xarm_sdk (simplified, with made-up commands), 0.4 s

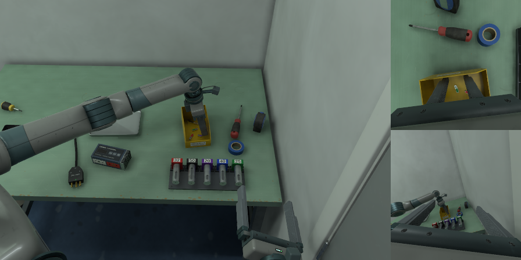R 579 -354 292, 75 65 -7, 57 -70 -42, 128. L 854 100 17, 16 -13 -98, -64 -77 0, 46. Camera 97 -559 1081, 50 46 -73, 68 -73 0
right.set_servo_cartesian([579.2, -353.9, 292.5, -99.5, -64.7, -40.5])
right.set_gripper_position(850)
left.set_servo_cartesian([854.0, 100.4, 17.2, 179.9, -12.1, -39.8])
left.set_gripper_position(302)

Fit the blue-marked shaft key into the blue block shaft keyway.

right.set_servo_cartesian([579.6, -353.8, 292.2, -99.6, -64.8, -40.5])
left.set_servo_cartesian([854.6, 99.4, 15.9, 179.9, -11.9, -39.8])
left.set_gripper_position(183)
